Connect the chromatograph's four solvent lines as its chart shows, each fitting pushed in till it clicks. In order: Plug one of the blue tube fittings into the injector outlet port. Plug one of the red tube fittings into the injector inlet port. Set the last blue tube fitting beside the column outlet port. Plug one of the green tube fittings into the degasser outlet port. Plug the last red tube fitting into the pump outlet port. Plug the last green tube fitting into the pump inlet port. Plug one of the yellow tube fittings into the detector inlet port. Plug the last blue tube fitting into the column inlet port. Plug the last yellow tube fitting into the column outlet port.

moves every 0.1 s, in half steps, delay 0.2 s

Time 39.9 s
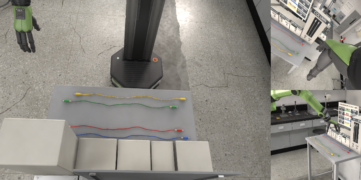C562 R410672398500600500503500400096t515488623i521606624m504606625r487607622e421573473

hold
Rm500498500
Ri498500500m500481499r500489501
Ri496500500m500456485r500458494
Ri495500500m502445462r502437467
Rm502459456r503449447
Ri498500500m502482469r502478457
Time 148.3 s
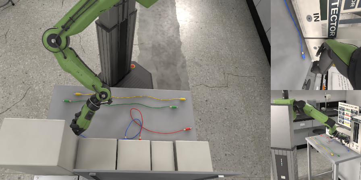C562 R449736325425566500498497400015t517526607i517568607m506543574r490540566e438660388

R488518492497508495500
R495510495497506496500
R498504498
R498502498
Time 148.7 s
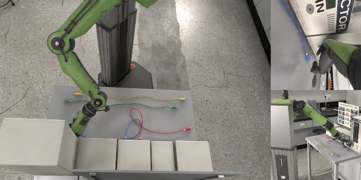C562 R445743323430572505488495401015t517526607i517568607m506543574r490540566e441666390

hold
hold
hold
R502502500502496498500
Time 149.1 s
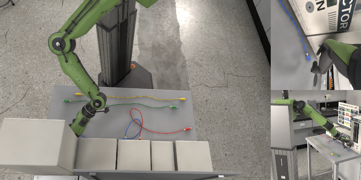C562 R445744322431572506486494401015t517526607i517568607m506543574r490540566e441667390

R500506500502490498500
R500510500504486497500
R500514500505482495500
R500516500505484495500
R500516500505488495500
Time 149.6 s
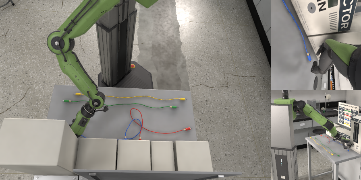C562 R445745322432573502494497400015t517526607i517568607m506543574r490540566e440665391

R500518498504496497500
R500518498502506498500
R502518498500514498500
R504514499500520500500
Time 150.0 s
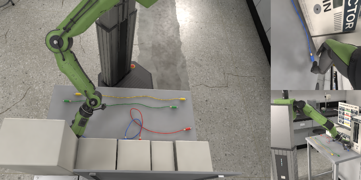C562 R445748322434575500500500400015t517526607i517568607m506543574r490540566e439665391

R502512502500518500500
R502508500500516500500
R500506500500512500500
R500504500500508500500
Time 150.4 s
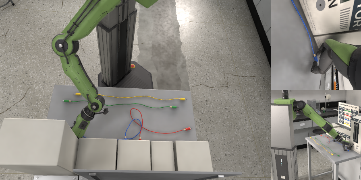C562 R445752322435576507488500401015t517526607i517568607m506543574r490540566e444672392

R500502502500504500500
R500502500
Rt501500500
Ri500499501
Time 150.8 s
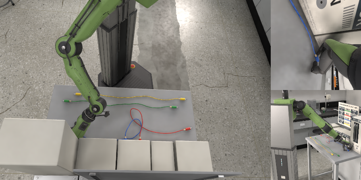C562 R445753322436576512482500402014t516526606i517568607m506543574r490540566e446674392

Rt501504500i500496501
R500498500500496500500t501505500
R498498502500494500500i501495500
R498498502i501495500
Ri501495500
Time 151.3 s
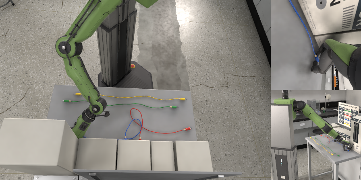C562 R446753322436576511483500402011t517529606i517566608m506543574r490540566e446674392

Rt500501500i500495500
Rt500502500i500495500
Rt500503500i500495500
Rt500504500i501494500
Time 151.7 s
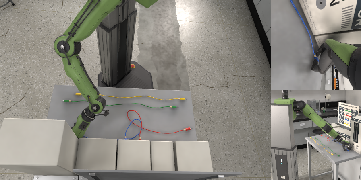C562 R445752322435576510484500401005t517532606i518560608m506543574r490540566e445673392

Rt501504498i501495497
Rt502513492i503487491m500500498r500500498
Rt503522485i505480483m500500497r500500497
Rt502520488i504482487m500500497
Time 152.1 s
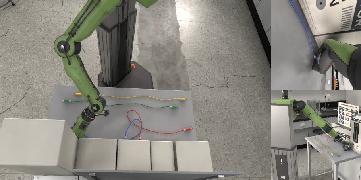C562 R445752322435576510484500401002t517533607i518557609m506543574r490540566e445673392

Rt502516491i503486491m500500497r500500497
Rt501511493i502489493m500500497r500500497
Rt502515491i503486491m500500497
R500496500500496502500m500500497r500500497
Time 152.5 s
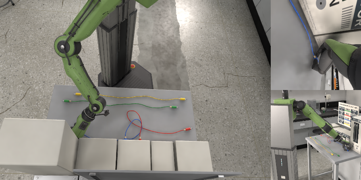C562 R445752322435576510484500401001t518534607i519557608m506543570r490540563e445673392

R500488500500490502500m500500497
R500478500498484502500m500500497r500501497
R506472501498478500500t500511493i502489493m500500497
R520472506500472500500m500501498r500501498
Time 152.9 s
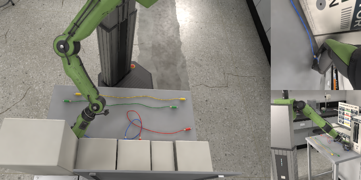C562 R445751322435575508488500401002t518534607i518557608m506543566r490540559e444672392

R534472509504466497500r500501499
R549474509505464497500t501511493m500501499r500501499
R556476505507464495500
R562478502507464495500
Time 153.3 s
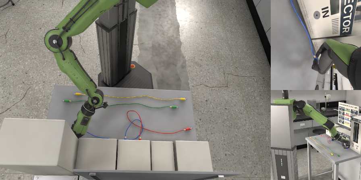C562 R449745322434575495507500400002t518534607i518557608m506544563r490542557e438661390

R564478502507462495500
R565482499509462492500
R567484499509464492500
R565486497509464492500
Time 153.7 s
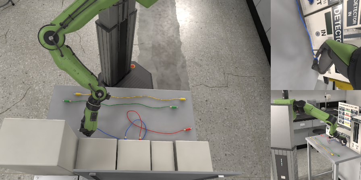C562 R462740322440578482534504406002t518533607i518557608m506544563r490542556e436650384

R562488496511464492500
R560492496511464492500t501513492m500501500r500501500
R558496497510466490500t500511493
R555498497512466489500
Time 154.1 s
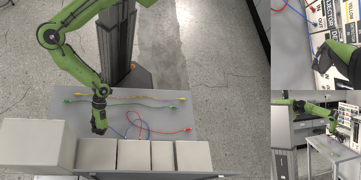C562 R477737321452583471560507421002t518534607i518557608m506544563r490542556e440640376

R548498497512466489500
R544500497512464489500
R538502499512464489500
R528502498512466487500
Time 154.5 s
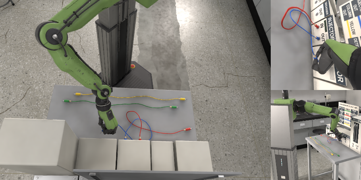C562 R487737321464588468577508436003t518534607i519557608m506545563r490543556e443636373

R522502496511466486500
R511502496511466486500
R499502496509466486500t501513492
R485502495507466484500t501515490i503486491
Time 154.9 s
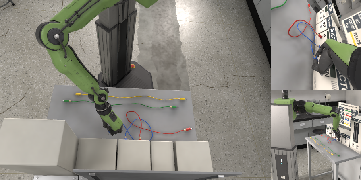C562 R495738320480593469591506458003t518534607i519557608m506545563r490543556e444634371

R471500496507466482500t502518488i504484489
R451500498502468481500t502520487i504482487
R434500499498470482500t503522485i505480485
R416502498490474482500t503524482i506478483
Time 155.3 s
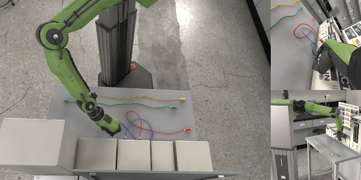C562 R493738319498596472598497482002t518534607i518557608m506545563r490543556e442636373

R402500499484478483500i505478483
R391502497477484486500t503527481i506476482
R391504495471492487500
R401510493467500490500
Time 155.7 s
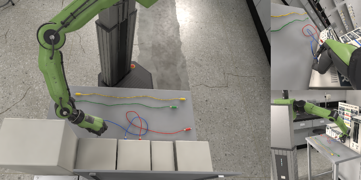C562 R474738318518592466598483504002t519534607i518557608m506545563r490543556e438647381

R415514492466504494500
R435516492469506500500t502526479i506476481
R454514495476508501500
R469512496484508501500t501525481i505477483r500500499
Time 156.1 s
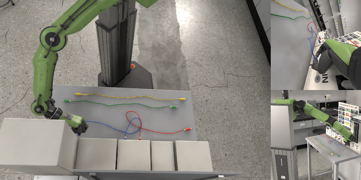C562 R456739316523582448597478509002t519534608i518557609m506545563r490543556e437657387

R479508498488506500500t501521485i505480487m500500499
R489504498t500517488i503484490m500501498r500501498
R496502499496502501500t500514491i503487492m500500498
Rm501500500r499500500
